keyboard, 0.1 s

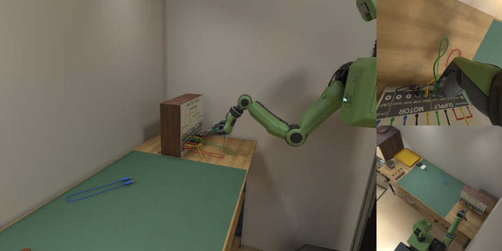R 146 365 1163, -76 36 55, 5 86 -50, 0, tips 11 37 124, 16 59 126, 7 45 66, -10 42 59. Base. Camera 478, 0 28 96, 100 -1 0

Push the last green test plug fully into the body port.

B 0 0 -2.7
